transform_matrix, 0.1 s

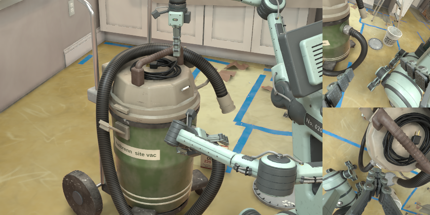R 311 -601 835, 0 0 -100, -57 -82 0, 0. L 369 -218 655, -67 -42 -61, -73 53 44, 116. Camera 1032 970 1529, -34 -81 -47, -92 39 0
right matrix: 0.824 -0.567 0.000 0.311 -0.567 -0.824 0.003 -0.601 -0.002 -0.002 -1.000 0.835; gripper: 0.000
left matrix: -0.139 -0.729 -0.671 0.369 -0.738 0.528 -0.421 -0.218 0.660 0.437 -0.611 0.655; gripper: 0.116

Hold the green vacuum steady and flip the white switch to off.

right matrix: 0.782 -0.623 0.000 0.309 -0.623 -0.782 0.003 -0.610 -0.002 -0.002 -1.000 0.837
left matrix: 0.022 -0.738 -0.675 0.357 -0.742 0.440 -0.506 -0.245 0.670 0.512 -0.538 0.642
